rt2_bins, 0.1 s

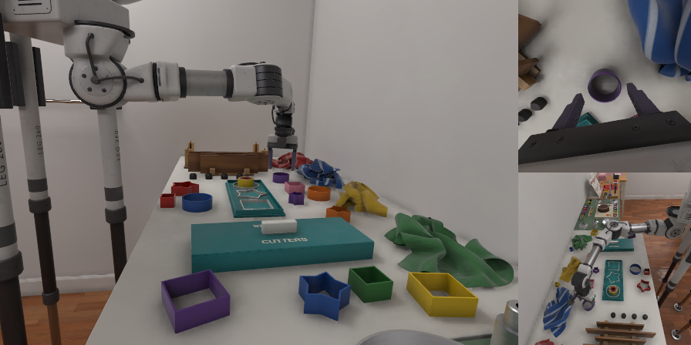R 551 546 59, 0 0 -100, 100 1 0, 76. Base. Camera 716 -566 272, -22 95 -21, 97 23 4

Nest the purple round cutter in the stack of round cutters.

0 128 128 124 128 128 128 78 128 128 128
